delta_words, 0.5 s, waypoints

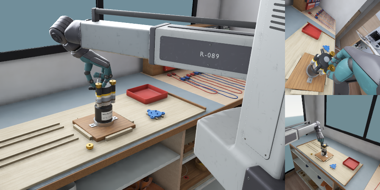R -146 372 1003, 1 100 1, 91 -1 41, 17, tips 15 31 122, 23 61 123, 6 64 122, -9 31 76, -18 32 67. Base. Camera 572, 1 38 92, 100 -3 0

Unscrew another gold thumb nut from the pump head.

R right 0 ccw 43 close 16t500511497i500496500m500495499r500498493l502499492 B500500500
